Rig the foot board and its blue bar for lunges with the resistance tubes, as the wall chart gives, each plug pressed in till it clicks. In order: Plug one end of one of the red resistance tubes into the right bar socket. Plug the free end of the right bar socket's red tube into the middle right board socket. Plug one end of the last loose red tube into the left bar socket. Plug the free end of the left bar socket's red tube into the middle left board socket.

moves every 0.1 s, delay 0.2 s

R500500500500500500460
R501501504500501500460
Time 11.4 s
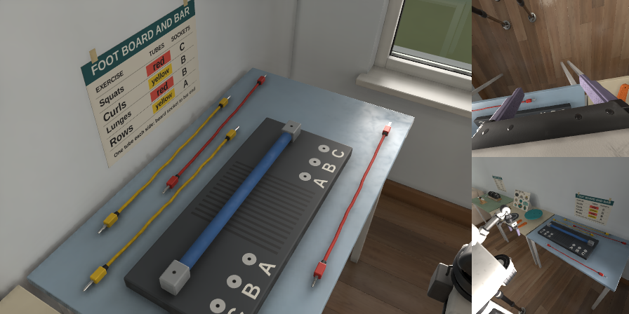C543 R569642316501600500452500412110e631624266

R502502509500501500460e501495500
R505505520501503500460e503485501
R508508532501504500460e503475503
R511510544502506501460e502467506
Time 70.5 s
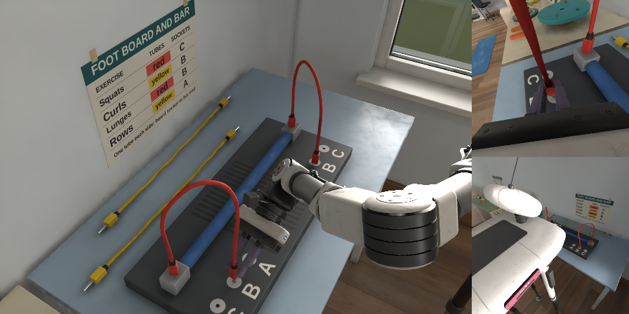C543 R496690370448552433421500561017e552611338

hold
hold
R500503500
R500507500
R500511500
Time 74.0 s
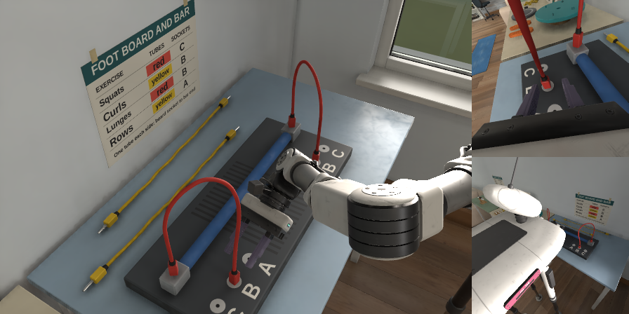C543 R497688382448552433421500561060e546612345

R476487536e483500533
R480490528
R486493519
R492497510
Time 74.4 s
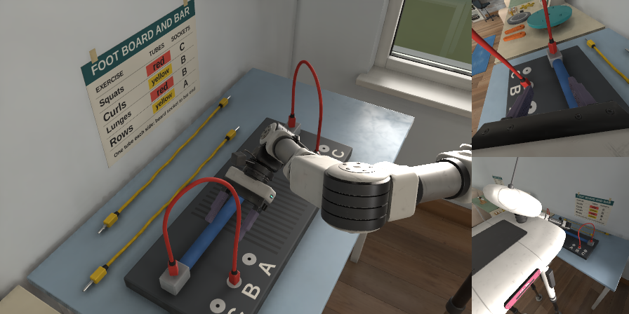C543 R488683396448552432421500561070e540613357

hold
hold
hold
R500500500
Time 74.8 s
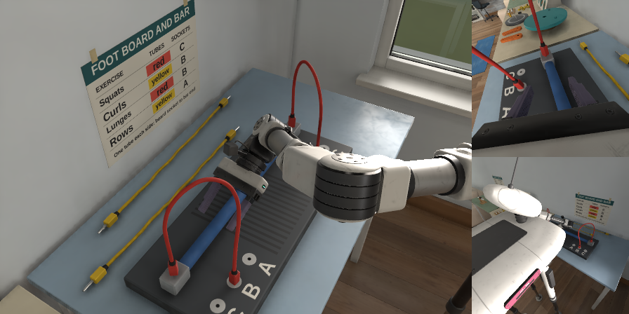C543 R486682398448552433421500561070e539613360

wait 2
R501495501
R501488502
R502476503
R503467505
R504461505
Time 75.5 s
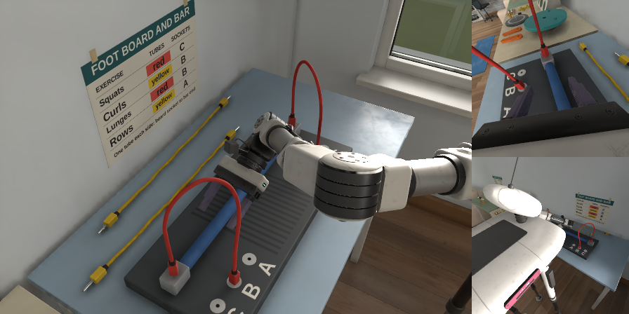C543 R486679399448552433421500561070e539610359

R504463505e507479503
R502471504e506482503
R501482503
R501492501
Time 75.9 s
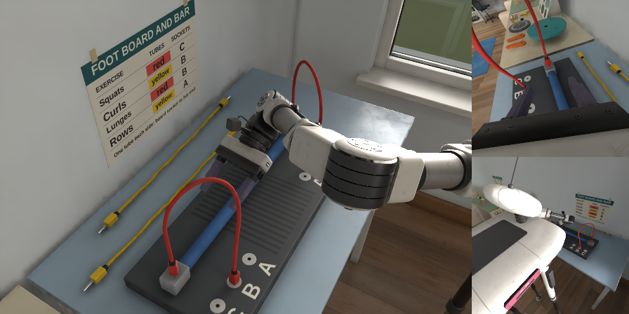C543 R488664401448552433421500561070e542602359

R500497500
hold
hold
hold
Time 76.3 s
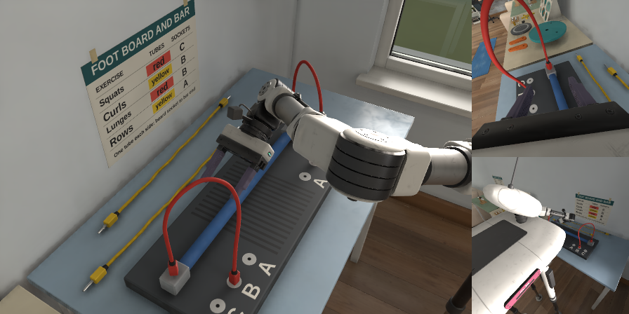C543 R488661401448552433421500561070e543601359

hold
hold
hold
hold
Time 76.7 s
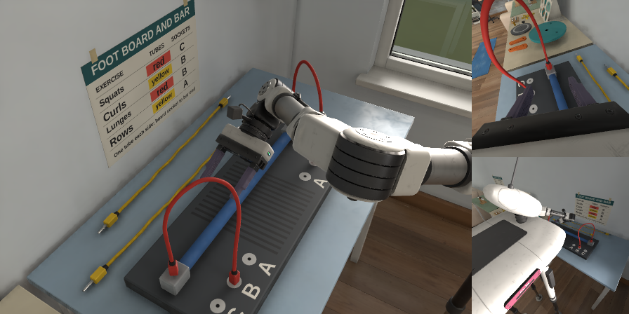C543 R488661401448552433421500561070e543601359

hold
hold
hold
hold
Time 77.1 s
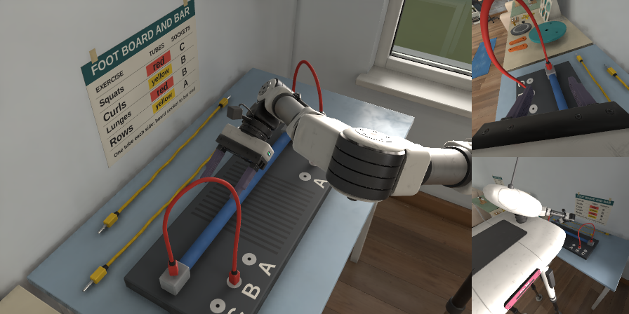C543 R488661401448552433421500561070e543601359

done
